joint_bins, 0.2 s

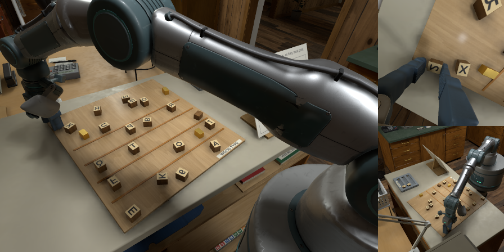R joints -15 72 42 0 63 -84, 777 203 28, 5 1 -100, -99 -16 -5, 33. Torso joints 222. Base. Camera 105 313 514, 51 -55 -66, -72 -70 3

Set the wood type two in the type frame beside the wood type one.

128 128 127 128 129 130 52 128 128 128 128
